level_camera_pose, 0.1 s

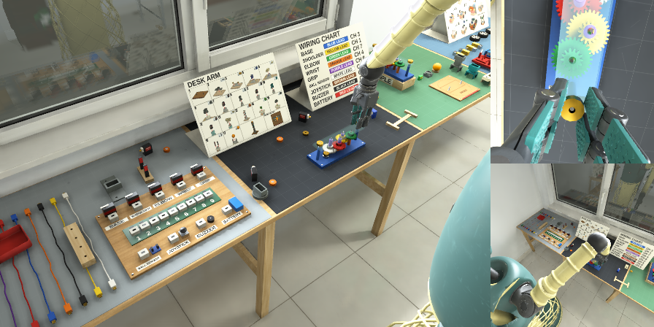R 446 913 1278, 0 100 0, -46 0 89, 21. Base. Camera 1017, 0 66 75, 100 0 0
R612728570500600500454500589021 B500500500

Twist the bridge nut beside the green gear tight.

R612728569500600500465500594015
